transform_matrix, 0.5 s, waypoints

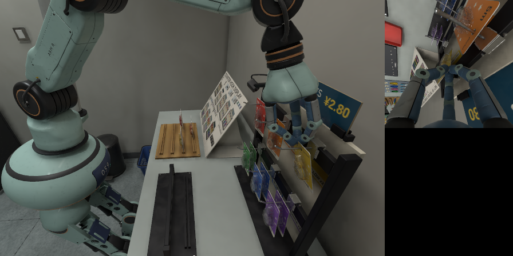R 624 -264 309, 28 -21 -94, 96 -3 29, 0, tips 0 -8 146, 5 4 146, -6 4 146. Base. Camera 400 -563 530, 3 85 -53, 100 -5 -2
matrix: 0.091 0.955 0.281 0.624 0.977 -0.031 -0.211 -0.264 -0.193 0.294 -0.936 0.309; gripper: 0.000; thumb: 0.000 -0.008 0.146; index: 0.005 0.004 0.146; middle: -0.006 0.004 0.146
base: 0.000 0.000 0.000

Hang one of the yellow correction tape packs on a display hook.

matrix: 0.091 0.955 0.282 0.625 0.977 -0.031 -0.210 -0.264 -0.192 0.294 -0.936 0.308; gripper: 0.009; thumb: 0.000 -0.013 0.145; index: 0.010 0.006 0.146; middle: -0.011 0.006 0.147
